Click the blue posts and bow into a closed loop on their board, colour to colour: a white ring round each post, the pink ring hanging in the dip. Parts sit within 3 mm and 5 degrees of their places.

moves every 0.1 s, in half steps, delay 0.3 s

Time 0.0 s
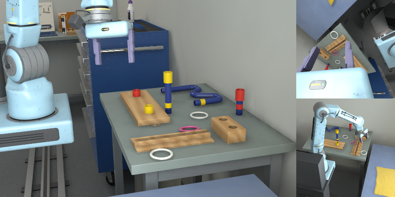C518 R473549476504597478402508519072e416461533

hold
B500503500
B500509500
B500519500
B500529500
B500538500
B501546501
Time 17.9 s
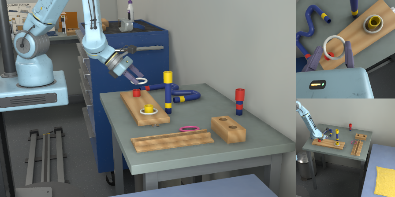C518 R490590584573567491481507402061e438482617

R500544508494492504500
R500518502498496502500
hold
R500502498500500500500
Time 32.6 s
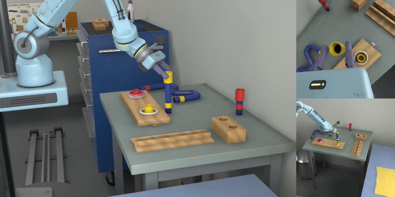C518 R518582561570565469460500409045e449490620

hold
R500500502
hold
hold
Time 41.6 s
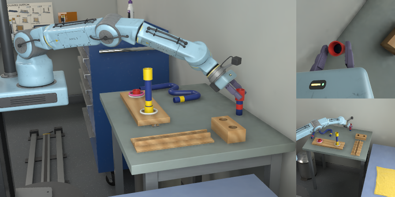C518 R578598554567564464453500412045e468545594

hold
hold
hold
hold
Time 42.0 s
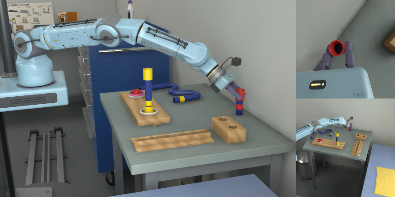C518 R579598554568564464453500412030e468545594

hold
R494480502
R486462506500498502500
R467460517498488506500
R449476530496478510500
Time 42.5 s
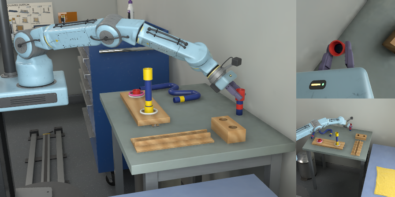C518 R579598554568564464453500412030e468543594

R431482540494472512500
R420488543494472512500
R412490547496470512500
R406488551498470510500
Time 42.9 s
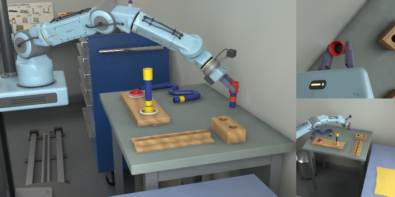C518 R570591559568566470463495407030e460524592

R402486553498470506500
R402488557500472504500
R402488557502474502500
R402486555502478500500
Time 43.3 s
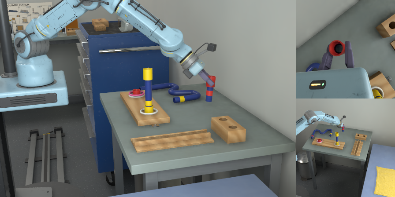C518 R551588569569570482485490402030e449504593

R404488555504478500500
R402486555504480498500
R402486553506482496500
R404486557508482494500
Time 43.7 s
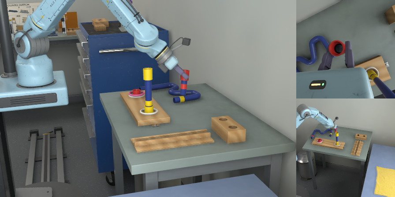C518 R533585579571570494501490401030e442492600

R404486555508484494500
R404486553508486494500
R418494547510488494500e456476500
R435504536510492496500e472488491
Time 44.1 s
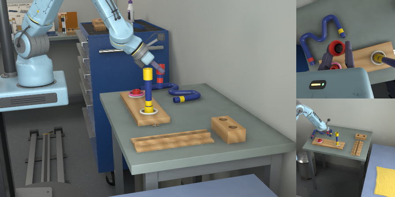C518 R509582592573568508516494401030e428479606

R459510523506494498500
R482506511502496498500
hold
R500500500
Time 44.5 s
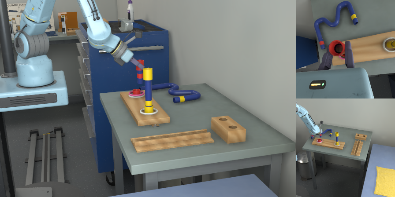C518 R494581600574565516522499403030e422475606

R500500502
hold
hold
R498514498
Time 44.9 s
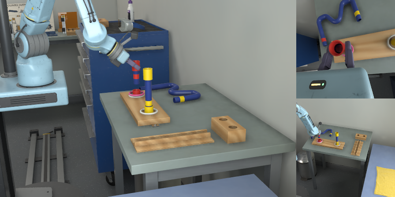C518 R491582602575564518524500403030e422475606

R498526498
R498528498
R498520500
R500514502
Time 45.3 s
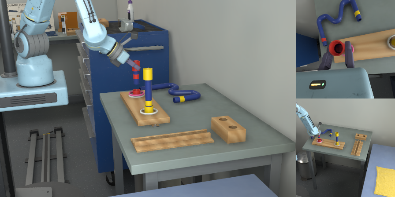C518 R491584602575564518524500403030e424477604

R502512500
R500514500
R500514500
R500510500
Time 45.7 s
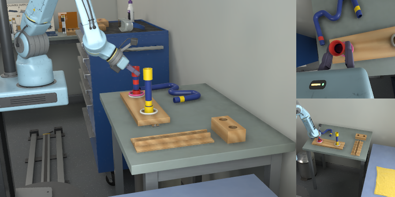C518 R491588602575564518524500403030e427479603

hold
hold
R500498502502500500500
hold
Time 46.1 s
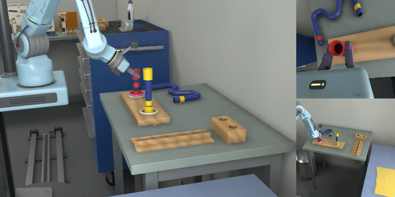C518 R491590602575564518524500403030e428481602

hold
R500510502
R500518502
R500520502
R498518502
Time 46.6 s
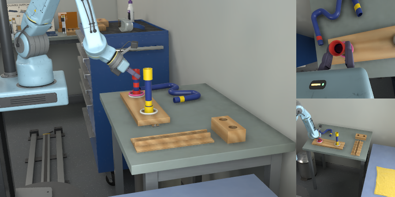C518 R491591602575564518524500403030e429481602

R498518502
R500522502
hold
Re516512505
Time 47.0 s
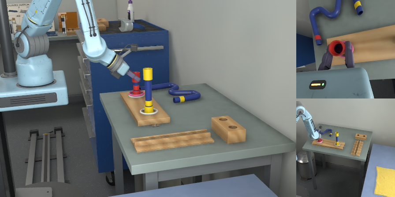C518 R491593602575563518524500403030e431483600

R500514502
R500508502
R500502502e506498510
R500498502
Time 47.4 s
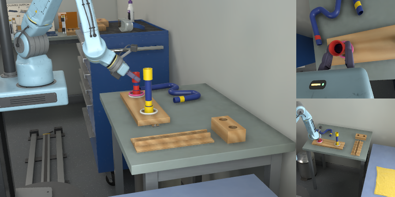C518 R491593602575563519524500403030e431483601

hold
hold
R500498500500500502520
R500500498
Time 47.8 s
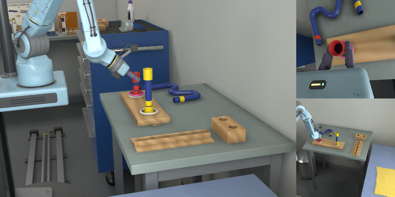C518 R491593602575563519524500403030e432483602

R500502494
R502502492
R502500492
hold
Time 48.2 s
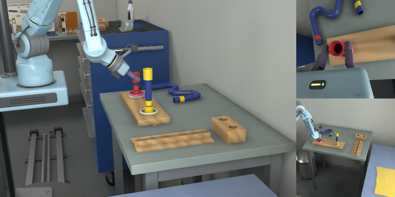C518 R491593602575564519524500403048e432483602

hold
hold
R500482500
R504464502
R518458507504500502500
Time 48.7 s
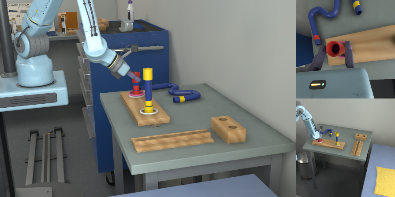C518 R491593600575564519524500403050e432483602

R534466513510498504486
R551480520518494513500
R563492524519492519500
R563502524515494523500
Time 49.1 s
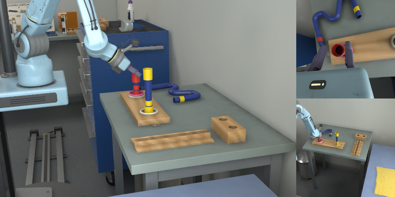C518 R493587601574564520524501403050e428479605

R559504524511498524500
R557504520507500524500
R557510518501502526500e552520548
R557514518497504530500e562522568
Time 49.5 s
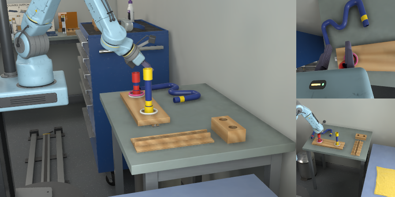C518 R507585606563571532527518406036e432482604

R553524520491506532500
R546532514487510530500
R540540511483512527500
R534542511481514527500
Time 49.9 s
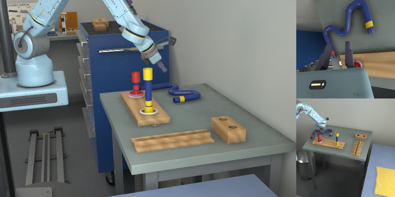C518 R519587611548582531521524405036e444487616

R532542507479516523500
R528540505477516519500
R520536503479514515500
R510530502482512513500
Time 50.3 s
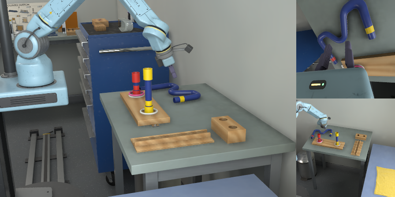C518 R527594613533592519510516402036e454494628

R502518498488508508500
R500508500
hold
hold
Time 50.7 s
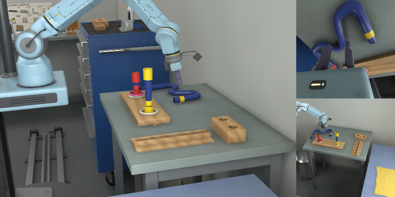C518 R531602613522598502499502400036e463504642

hold
hold
hold
R500516502
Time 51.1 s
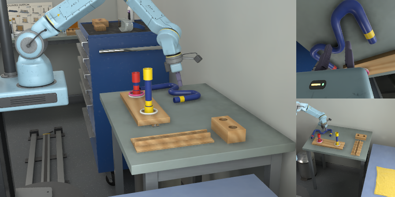C518 R531603613521598499497500400036e463505643

R500530502502498502500
R500536502
R500532502
R498530504
R500524504
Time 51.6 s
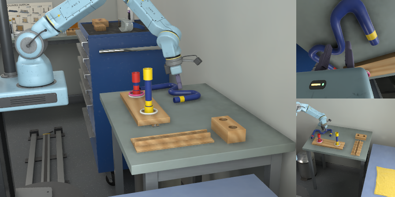C518 R531607614521598500498501400036e465506643

R500514504
R500508506500500500477
R500502506
hold
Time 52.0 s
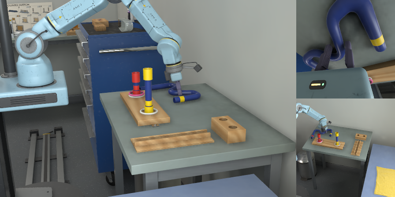C518 R531613614520598500498501400036e467510643

hold
R500500500
hold
hold
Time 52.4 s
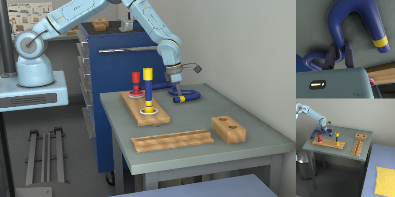C518 R531614615520598500498501400022e467510643

hold
hold
R500480498
R500458496500500498500
R502442492504500490500
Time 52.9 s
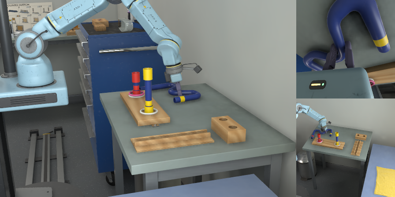C518 R531614615520598500498501400021e467510643

R504436486507502480500
R505426478511504472500
R505420476513504468500e444434432
R505418474513502466500
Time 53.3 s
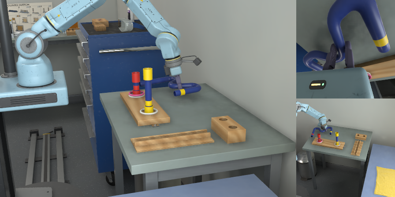C518 R532603613528596503498503400021e462502641

R505418474513502464500
R505418474513504464500
R505418472513504464500
R505418474513502466500
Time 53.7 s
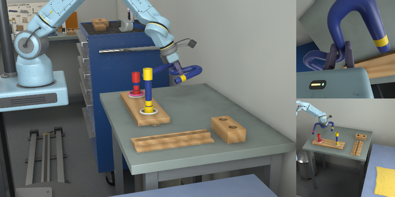C518 R533585608551586510497513401021e449489626

R505416472513502466500
R501416472513502464500
R497416468513502464500
R489422466513502464500
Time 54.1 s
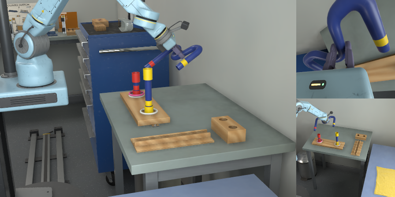C518 R534570603569571515499521402021e439483614

R479430461511504464500
R462444455511504464500
R450458450513502464500
R442478450513502466500
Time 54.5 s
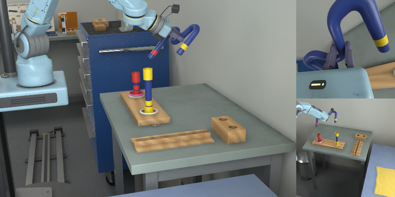C518 R532552596585549519504530405021e427479605

R436494454513504464500
R431504458513504464500
R431510458513504464500
R431514460513502466500
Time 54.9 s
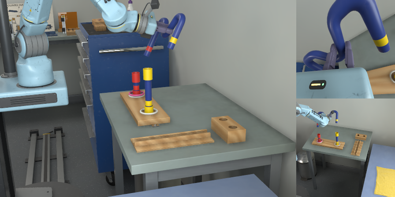C518 R520545586595524520510536407021e418477599

R433516462511502466500
R445520468511502470500e477546423
R461524479511502474500
R478518489507500484500
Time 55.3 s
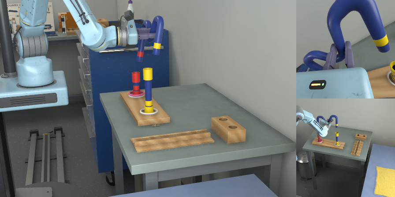C518 R504547576598494517518541411021e411483584

R492508498
hold
R500502500
hold
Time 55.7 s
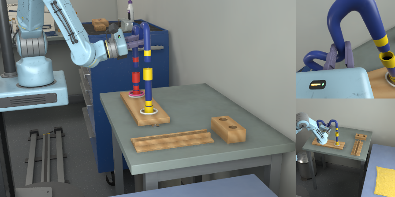C518 R498550573597482516523543412021e408490574

hold
hold
R500510500502500500500
R500520502
R500522500
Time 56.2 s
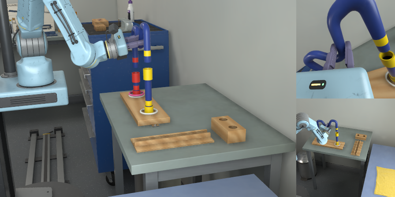C518 R498551573597482516523543413021e408490574

R500518500
R500516500
R500514500
R500514500
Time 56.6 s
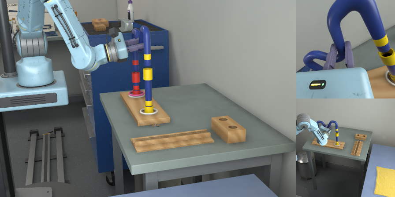C518 R498554573597482516523543413021e410493571

R500514500
R500508500
R500502500
hold
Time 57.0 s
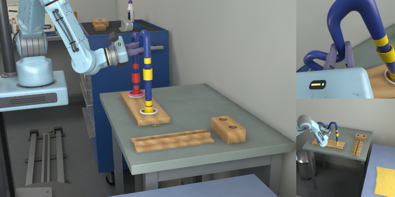C518 R498557573597482516523543413021e411495570

hold
R500508500
R500516500
R500520500
R500518500
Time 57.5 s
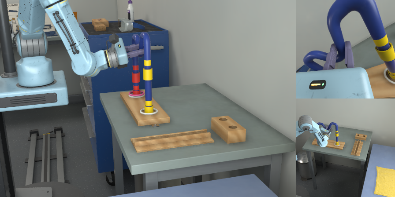C518 R498558573597482516523543413021e411496569

R500518502
R500522502
R500524500
R500522500
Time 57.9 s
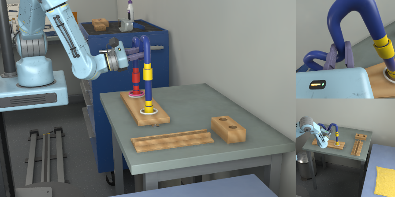C518 R498561572597481516523544413021e412498567

R500514500
R500506500
R500502500
R500498500
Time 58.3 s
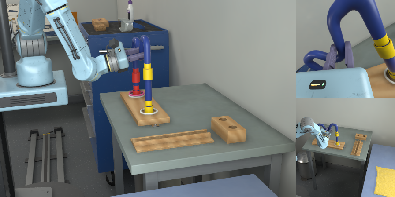C518 R498561573596479516524544413022e413500566

R500496500
hold
hold
R500500498500500500516
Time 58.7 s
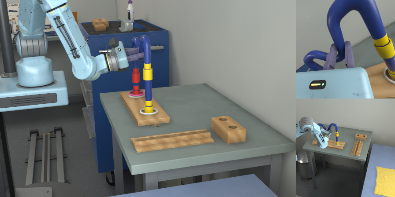C518 R498561573597481516523544413021e412498568

hold
R502504494
R504506492
hold
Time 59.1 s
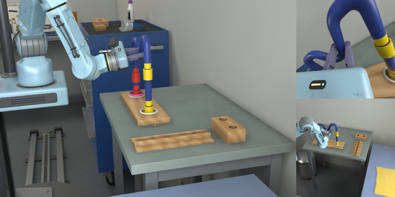C518 R498561572597481516523544413026e412498568

hold
hold
R480504497
R460508493498500502500
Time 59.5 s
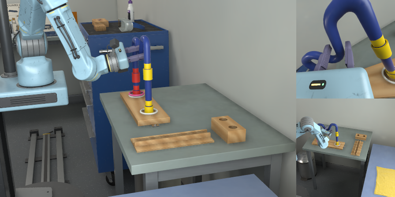C518 R498562571597481516523544413038e413499567

R442508490494496504500
R440512496488494508534
R447534514480490511500
R463560535473486515500e512508498
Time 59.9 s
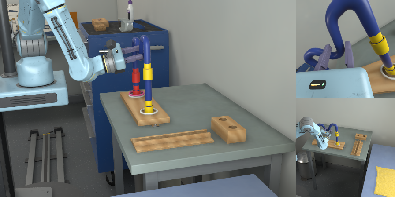C518 R493563570597482516523543412038e409498566

R476578547471484517500
R484584553469486517500
R490584556469486517500
R490584556471484519500
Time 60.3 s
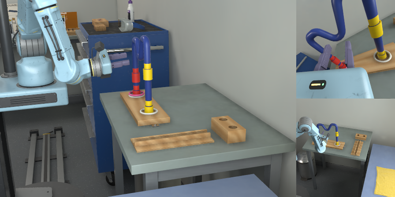C518 R483570574597493525526533409038e408497567

R500580552471484519500
R514576551471486517500
R531560541473488515500
R539542531478490513500
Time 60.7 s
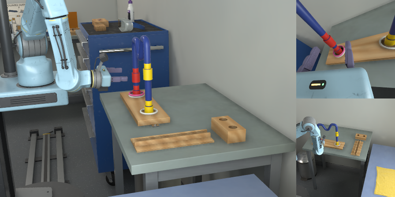C518 R480590587592514536534513407072e424504569

R529520517488494510500
R514508506496498504500
hold
hold
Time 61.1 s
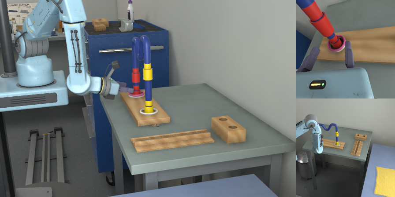C518 R487602595587530539541500409072e435506576

R500500502
hold
hold
hold
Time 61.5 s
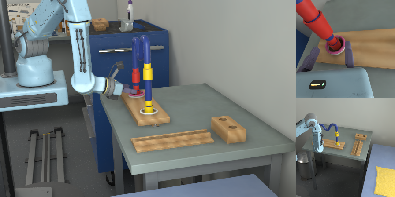C518 R488603595587531539541500409072e436506576

R510506504
R520514509
R526516511
R522514509
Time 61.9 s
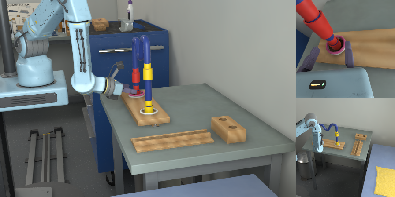C518 R488603595587531539541500409072e436507576

R512508508498500500500
R502504506498500500487
R498500504
R498500502
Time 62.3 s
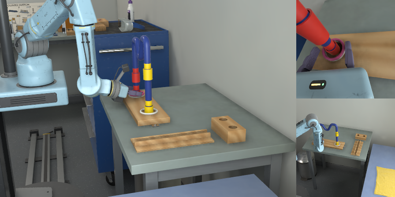C518 R493606597587531539541500409072e440509577

R500500502
hold
R500500500500500500495
R500500500
